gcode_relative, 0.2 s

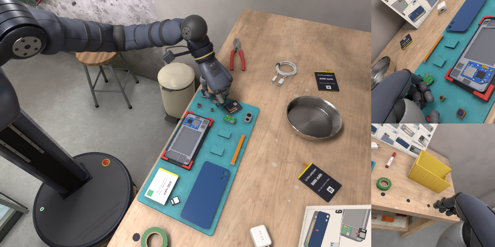R 373 13 280, 0 0 -100, 100 0 0, 96, tips 15 -12 123, 21 106 124, 4 106 125, -13 107 122, -28 104 102. L 378 567 31, 0 -1 -100, -100 7 0, 6, tips 18 -31 106, 18 -61 108, 6 -44 74, -10 -40 66, -21 -39 59. Base. Camera 700 217 616, -45 33 -83, 66 75 -6

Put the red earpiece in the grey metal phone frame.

T2 G91 G1 X-1.3 Y15.1 Z0.7 A0.2 B-0.1 C14.4 S5.2
T2 M100 (index) 0.2 -1.2 0.1
